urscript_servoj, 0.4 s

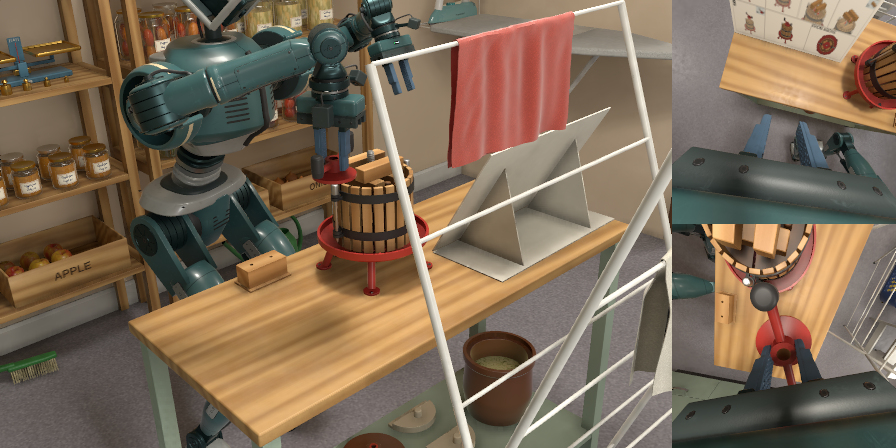R joints 111 43 -90 83 -76 106 -58, 503 -247 305, -1 0 -100, 99 17 -1, 30. L joints 113 89 -81 135 -80 91 32, 345 315 284, 40 -11 -91, -27 -96 0, 36. Torso joints 318. Base. Camera 1204 -1293 768, -51 75 -42, 84 54 -5
servoj([1.9335, 0.7444, -1.5792, 1.4399, -1.3270, 1.8428, -1.0132]) # right
rq_move(185) # right
servoj([1.9692, 1.5594, -1.4162, 2.3543, -1.3962, 1.5872, 0.5572]) # left
rq_move(172) # left
set_torso([0.318])
set_base([0.000, 0.000, 0.0000])

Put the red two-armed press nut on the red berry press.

servoj([1.9275, 0.5774, -1.5419, 1.5045, -1.2784, 1.8149, -0.8989]) # right
rq_move(255) # right
servoj([1.9690, 1.5617, -1.4167, 2.3557, -1.3969, 1.5859, 0.5564]) # left
set_base([0.000, 0.000, 0.0002])
